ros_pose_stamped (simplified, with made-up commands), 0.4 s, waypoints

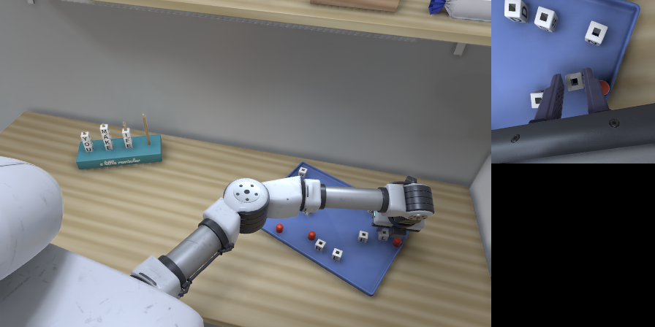R 831 -412 45, 40 9 -91, 22 -98 0, 26. Base. Camera 91 -289 867, 69 26 -68, 36 -93 2
pose: {position: {x: 0.8306, y: -0.4123, z: 0.0447}, orientation: {x: -0.972, y: -0.107, z: -0.207, w: 0.023}}
gripper: {position: 0.0258}
base: {forward: 0.0000, left: 0.0000, turn_left: 0.000}

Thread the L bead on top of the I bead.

pose: {position: {x: 0.8311, y: -0.4121, z: 0.0245}, orientation: {x: -0.972, y: -0.107, z: -0.207, w: 0.023}}
